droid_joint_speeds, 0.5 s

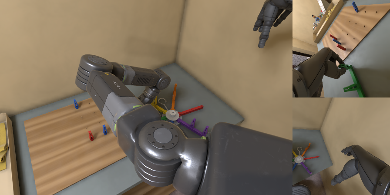R joints 126 9 -82 84 -92 98 -106, 435 45 505, -1 0 -100, 100 0 -1, 96, tips 15 -12 123, 21 106 124, 4 106 125, -13 107 122, -28 104 102. L joints 87 57 -114 95 87 -100 167, 351 397 64, -10 -12 -99, 66 -75 2, 2, tips 15 -33 124, 18 -55 126, 7 -45 62, -10 -42 56, -22 -42 51. Torso joints 386. Base. Camera -176 200 741, 69 21 -69, 33 -94 4

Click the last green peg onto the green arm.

[0.00, 0.01, 0.00, 0.01, 0.00, 0.00, 0.00, 0.00, 0.000, 0.000, 0.000, 0.000, 0.000, 0.000, 0.000, 0.000, 0.000, 0.000, 0.000, 0.000, 0.000, 0.000, 0.000, 0.00, 0.00, 0.01, 0.01, 0.03, -0.01, 0.05, 0.96, -0.002, 0.035, 0.010, -0.003, -0.036, 0.013, 0.000, 0.000, 0.000, 0.000, 0.000, 0.000, 0.000, 0.000, 0.000, 0.000, 0.000, 0.000, 0.000]
